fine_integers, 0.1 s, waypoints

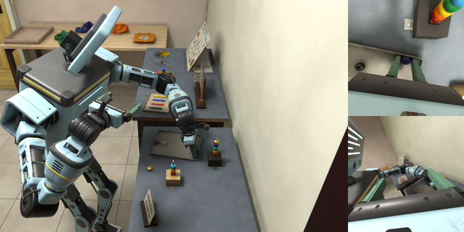R 411 -158 462, 5 100 -7, 99 -5 -14, 110. L 590 172 22, 26 5 -97, 19 -98 0, 30. Base. Camera 900 -931 1014, -30 77 -56, 93 37 1
41123,-15819,46161,-13571,-11286,-11098,11000,58962,17229,2151,-30796,-2954,-4075,3024,0,0,0

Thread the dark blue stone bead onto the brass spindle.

41104,-15761,46244,-13587,-11279,-11101,11000,58923,17214,2208,-30797,-2953,-4071,24,-62,-2,1
